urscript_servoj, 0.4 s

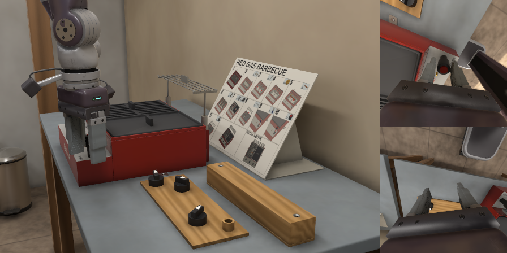R joints 39 33 28 106 1 13 -62, 323 -403 180, 0 1 -100, -37 93 0, 64. L joints -44 47 41 62 0 30 145, 379 -118 116, 0 0 -100, -98 -20 0, 37. Torso joints 855. Base. Camera 203 -1186 439, 37 89 -27, 92 -39 -2
servoj([0.6852, 0.5711, 0.4889, 1.8489, 0.0159, 0.2338, -1.0790]) # right
rq_move(81) # right
servoj([-0.7641, 0.8204, 0.7148, 1.0877, 0.0027, 0.5169, 2.5365]) # left
rq_move(154) # left
set_torso([0.855])
set_base([0.000, 0.000, 0.0000])

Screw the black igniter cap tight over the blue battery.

servoj([-0.7645, 0.8192, 0.7145, 1.0915, -0.0008, 0.5119, 2.8335]) # left
